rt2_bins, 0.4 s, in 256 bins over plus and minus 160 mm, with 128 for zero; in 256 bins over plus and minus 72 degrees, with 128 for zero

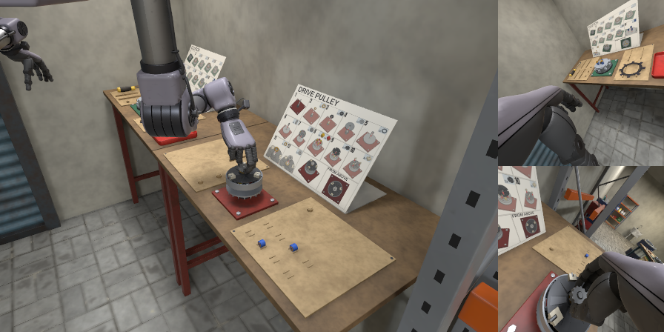R 286 -360 117, 1 0 -100, -81 -59 0, 28, tips 14 26 125, 22 68 125, 5 68 125, -12 43 56, -28 40 51. L 593 425 260, 0 0 -100, -100 0 0, 96, tips 15 12 123, 26 -105 124, 5 -106 125, -16 -106 122, -40 -102 103. Base. Camera -541 -424 594, 86 5 -50, 6 -100 0

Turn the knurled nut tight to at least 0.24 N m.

0 128 128 128 128 128 127 168 127 123 129 128 132 128 128 132 128 128 128 128 128 128 128 128 128 128 128 128 128 0 128 128 128 128 128 128 128 128 128 128 128 128 128 128 128 128 128 128
